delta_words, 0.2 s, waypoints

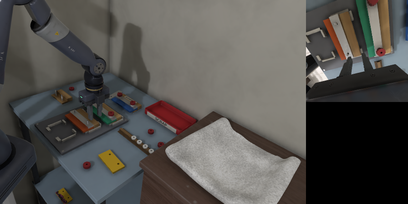R -176 578 780, -1 100 1, 69 0 73, 31. Camera 652, 6 53 84, 99 -10 0

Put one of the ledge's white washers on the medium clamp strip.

R right 111 down 3 near 35 tipaway 0
